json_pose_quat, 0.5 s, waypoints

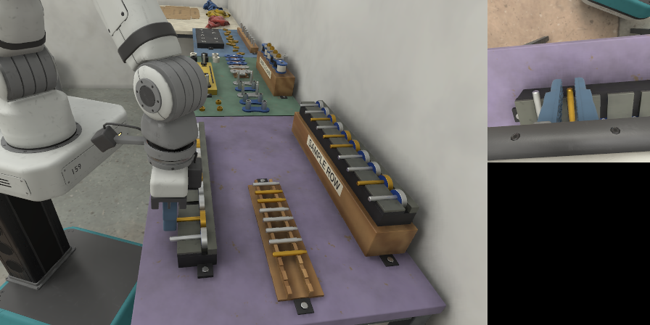R 472 -175 41, -7 -3 -100, -40 92 1, 14. Camera 653 -493 404, -17 81 -57, 97 25 7
{"arm": {"position": [0.472, -0.175, 0.041], "rotation": [0.038, 0.203, -0.978, 0.005], "gripper": 0.014}}

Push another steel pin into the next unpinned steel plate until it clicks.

{"arm": {"position": [0.499, -0.173, 0.068], "rotation": [0.036, 0.205, -0.978, 0.002]}}
